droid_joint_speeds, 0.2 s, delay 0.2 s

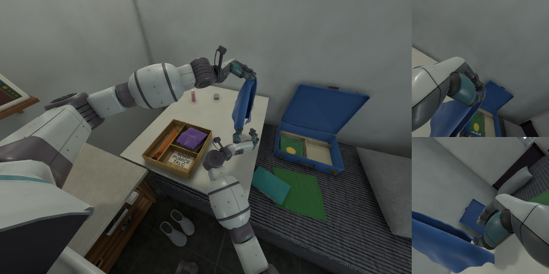R joints 30 -2 -42 99 -77 -78 159, 711 20 173, 100 7 -7, 7 -100 1, 32, tips 22 32 154, 29 84 155, 6 84 154. L joints 83 51 -64 109 37 -33 118, 823 70 406, 31 -89 -34, -94 -33 0, 0, tips 18 -48 153, 30 -63 154, 4 -63 156. Torso joints 503. Base. Head 22 49. Camera 173 29 689, 61 25 -75, 37 -93 0

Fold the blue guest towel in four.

[0.00, 0.00, 0.00, 0.00, 0.00, 0.00, 0.00, 0.73, 0.000, 0.000, 0.000, 0.000, 0.000, 0.000, 0.000, 0.000, 0.000, 0.00, 0.00, 0.00, 0.00, 0.00, 0.00, 0.00, 1.00, 0.000, 0.000, 0.000, 0.000, 0.000, 0.000, 0.000, 0.000, 0.000, 0.000, 0.000, 0.000, 0.00, 0.00, 0.00]
